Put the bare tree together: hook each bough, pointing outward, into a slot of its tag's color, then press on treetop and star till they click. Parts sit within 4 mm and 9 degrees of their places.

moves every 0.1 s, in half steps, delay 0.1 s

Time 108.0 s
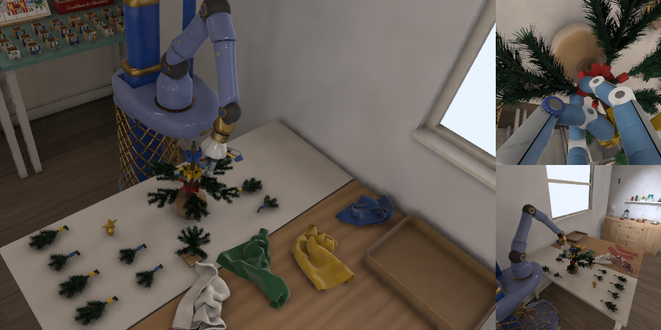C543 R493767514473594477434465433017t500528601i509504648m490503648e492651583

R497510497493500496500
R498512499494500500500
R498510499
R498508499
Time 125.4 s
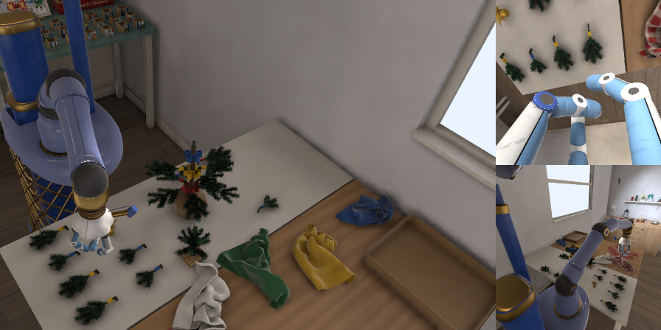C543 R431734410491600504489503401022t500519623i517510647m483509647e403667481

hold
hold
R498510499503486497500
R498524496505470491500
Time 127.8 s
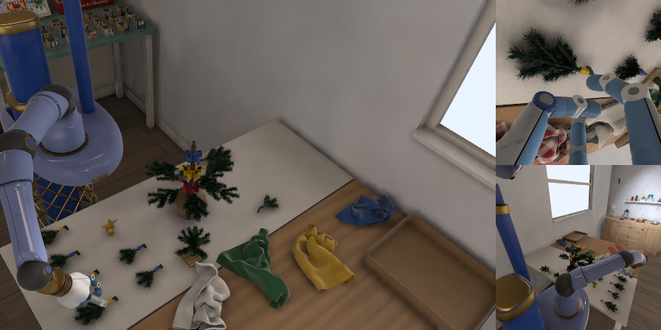C543 R428787402539588526574453549022t500519623i517510647m483509647e375700455

R509512508500498500500
R518526515501494498500
R523536519500494497500
R520538517500496497500
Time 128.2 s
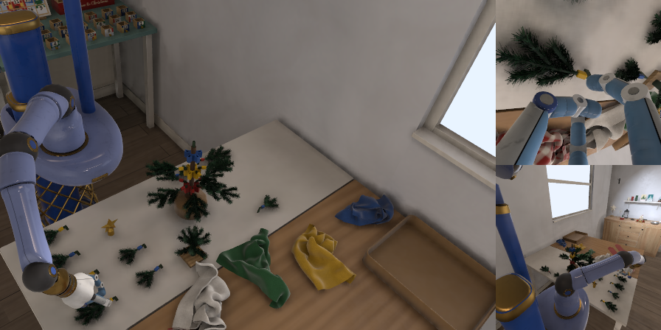C543 R430791404539588527572453551022t500519623i517510647m483509647e376702455

R511538512
R503536503
R500522500
R500508500
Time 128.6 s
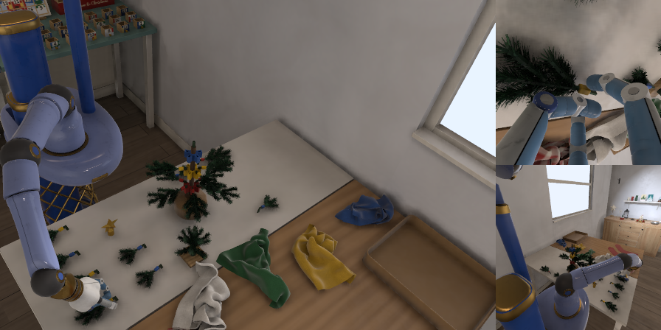C543 R432799406539588528571452552022t500519623i517510647m483509647e377707454

hold
hold
Ri491495500m509495500
hold
Ri492495500m509496500
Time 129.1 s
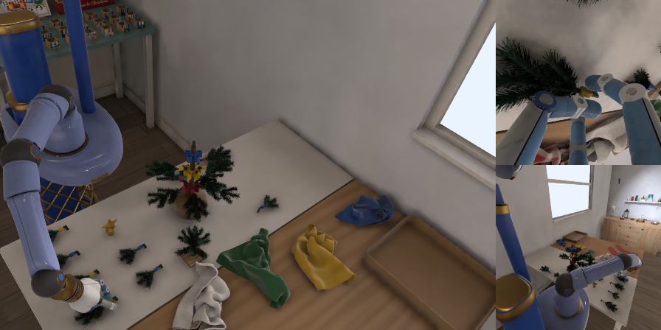C543 R432799406539588528571452552017t500519623i513508647m487507647e377707454

Ri494496499m506497499
Ri491495497m509496497
Ri488494495m512495495
Rt500500499i485493493m514495493
Rt500501497i482493491m517495491
Rt500501497i480494489m519495490
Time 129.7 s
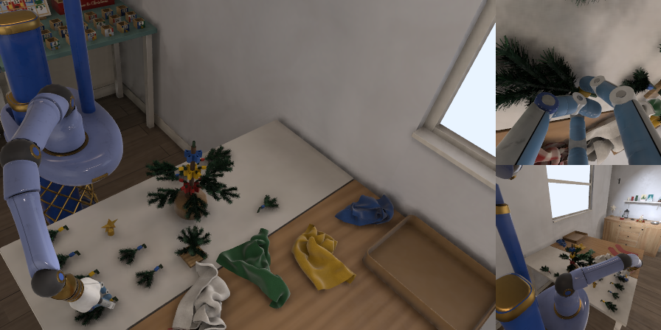C543 R433799406539588528571452552011t500519623i510504648m490504648e377706454

Ri480496489m520497489
hold
hold
R500484500
R502464504
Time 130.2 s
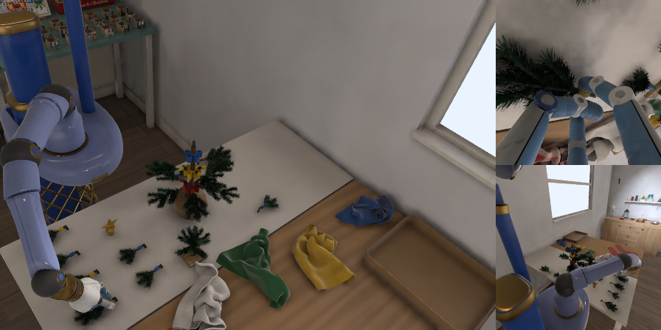C543 R433799406539588528571452552011t500520620i509503648m490503648e377706454

R510438519499494502500
R522420539497490503500
R536408563495484503500
R547408581495480503500
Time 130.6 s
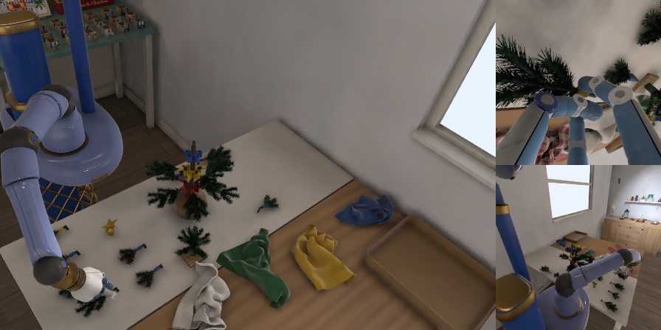C543 R436785412537589528569454556011t500520620i509503648m490503648e377690459

R554412592496478505500
R557416597496476505500
R558418600496474505500
R558422600496474505500
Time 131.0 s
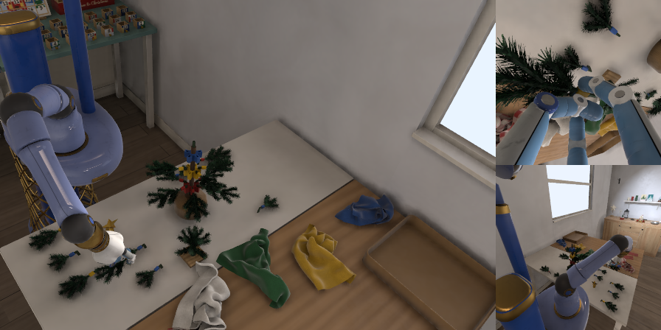C543 R446769428531591529562458567011t500520620i509503648m490503648e381676467

R559424601497474503500
R559424601497474503500
R559426601499474504500
R561428605499472504500
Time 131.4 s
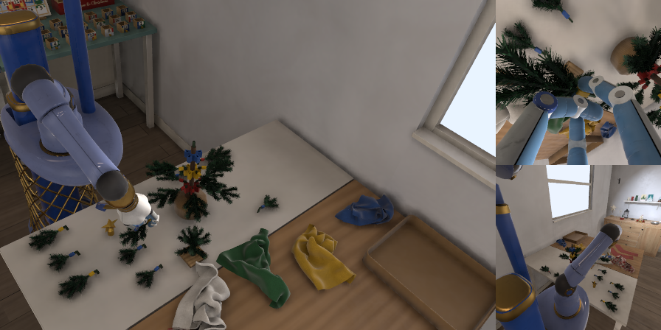C543 R458753449523593530550462578011t500520620i509503648m490503648e386663478

R561434608499474504500
R558444605499476504500
R552466600500480503500
R542492587502486501500
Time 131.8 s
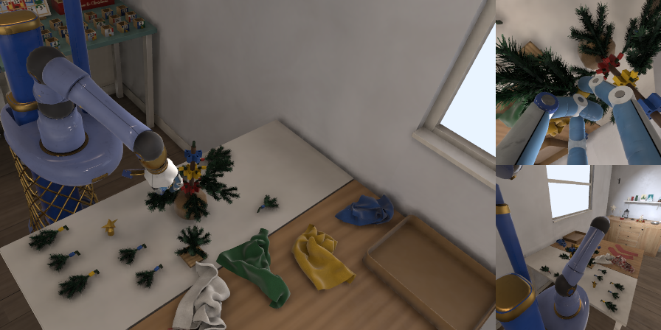C543 R472738474513594532534466588011t500520620i509503648m490503648e395656490

R529514568
R517526545
R508520522
R502508507500498500500
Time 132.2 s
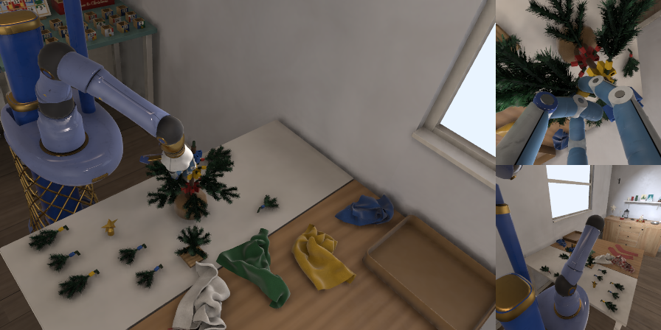C543 R477740487511594533530465589011t500520620i509503648m490503648e398656492

hold
hold
R507506511507500498500
R513514521511502496500
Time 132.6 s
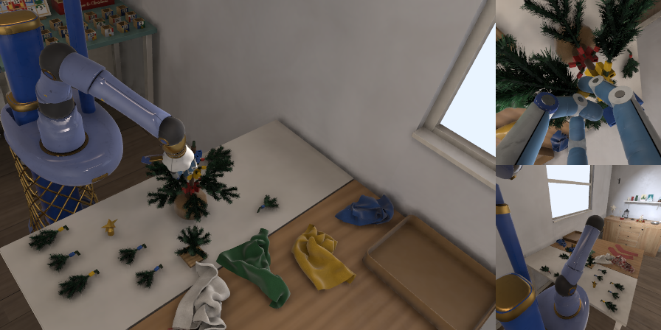C543 R478742488510594534529465589011t500520620i509503648m490503648e399657491

R514518524
R508518522503500500500
R504516517
R502516510
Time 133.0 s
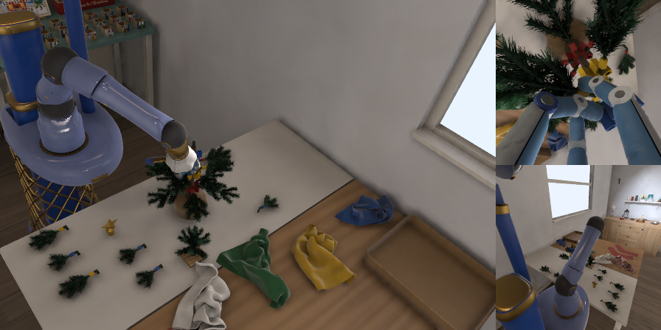C543 R480745493512592538529460587011t500520620i509503648m490503648e400658490

R502512504
R500510503
R500508500
R499508502
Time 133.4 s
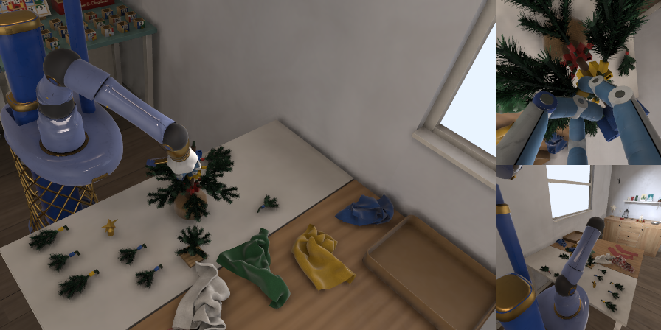C543 R481748494512592538529460587011t500520620i509503648m490503648e401659490

hold
hold
R500500500
hold
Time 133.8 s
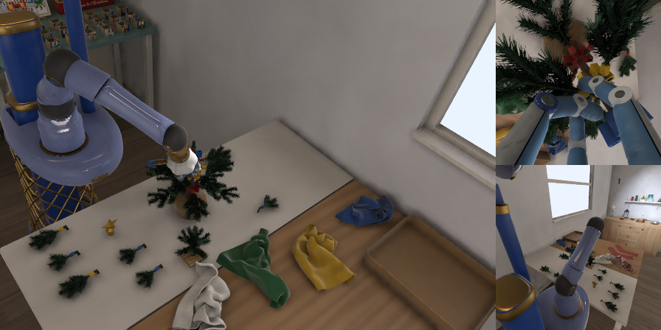C543 R481749494512592538529460587011t500520620i509503648m490503648e401659490

R500500500497500500500
R502500501493500502500
R502500504489500504500
R502502504486500504500
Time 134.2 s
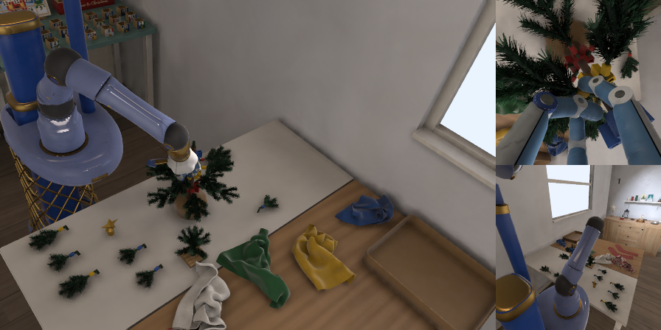C543 R481749494511593535529463588011t500520620i509503648m490503648e402658490

R501504506485500506500
R501504506486500504500
R502506504486500504500
R500508503490500502500
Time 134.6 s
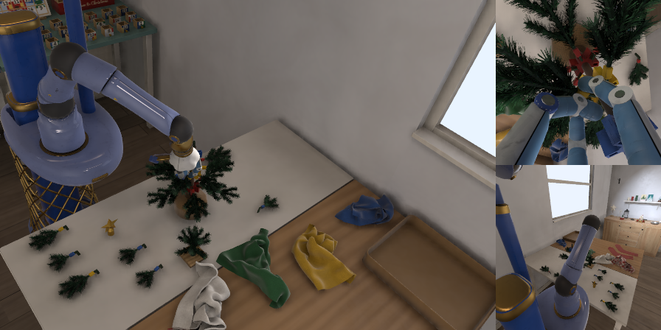C543 R481750495508596526531473591011t500520620i509503648m490503648e404656495

R500508503
hold
hold
hold
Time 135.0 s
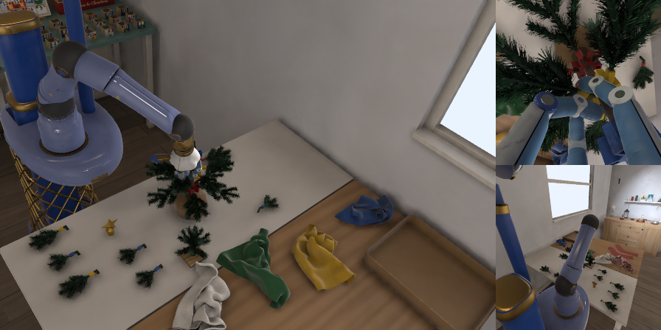C543 R481752495507597523531476592011t500520620i509503648m490503647e405656496

Rt500500502i509505500m491505500
Rt500499502
Rt500499502i509505499m491505499
Ri507504500m494504500
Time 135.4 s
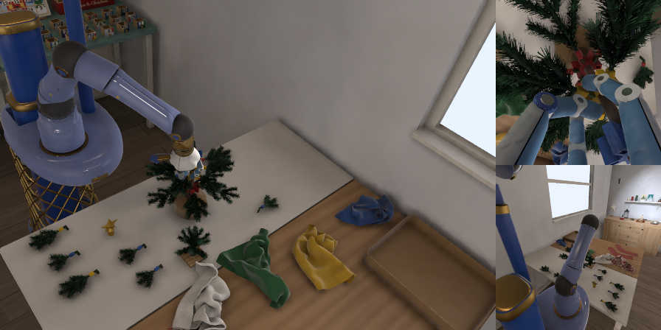C543 R481751495507597523531476592019t500519622i515506647m484506647e405656496

Rt500501498i501502500m499502500
Rt500501497i499501500m502501500
Ri498501500
hold
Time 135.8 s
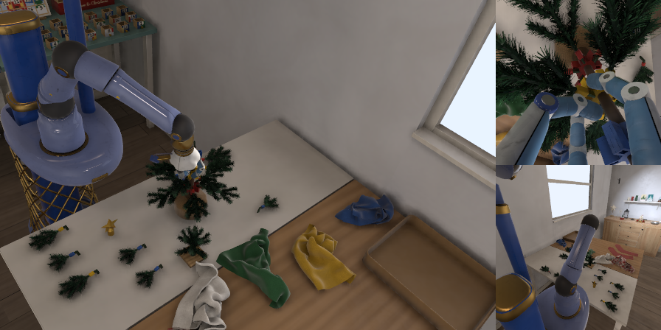C543 R481751495507597523531476592024t500520619i518509647m483509647e405656496

hold
R498492496510500498500t500500501i499500500
R496480489519500495500t500500502
R492462475522500492500t500499502
R488450461518500494500t500499502
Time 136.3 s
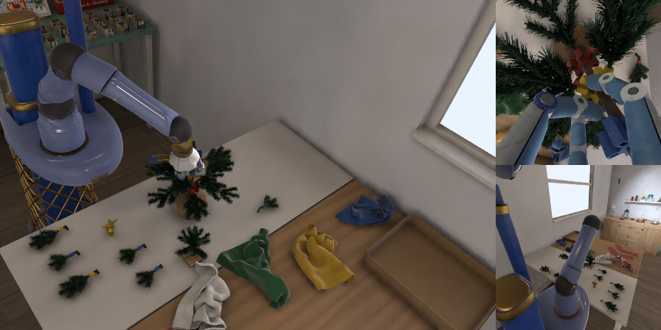C543 R481749494509595529530470590023t500520620i517510647m483509647e403657494

R480450439511504496500t500499502
R474462416505508497500
R463488397504514495500
R455518388504520495500
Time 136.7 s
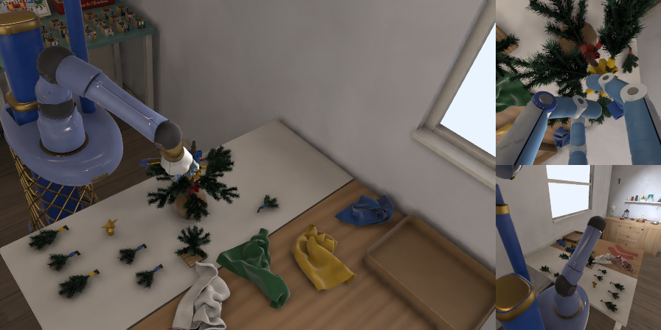C543 R476739480514592536532461586022t500519623i517509647m483509647e395658487

R449550393503522497500
R446574406503522497500
R447590420503520497500
R446598427501520498500
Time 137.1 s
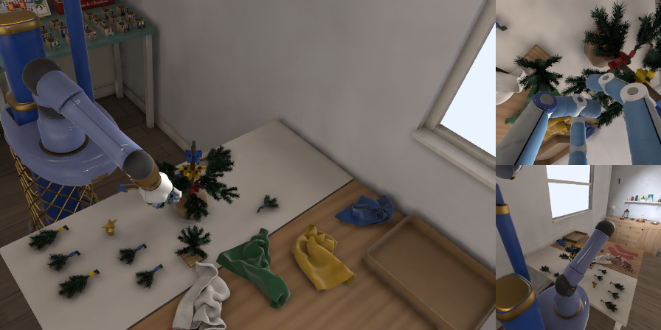C543 R467749460521591536543458580022t500519623i517509647m483509647e390663480

R450598435501518498500
R453594440503518500500
R465574455500514500500
R476552470499510502500
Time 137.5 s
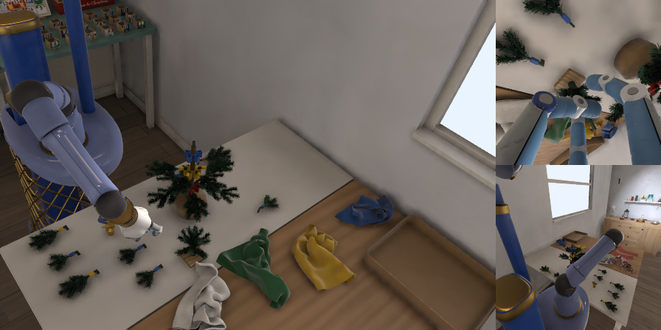C543 R455771444528589536554455571022t500519623i517509647m483509647e385675468

R487524487
R497508495
hold
hold
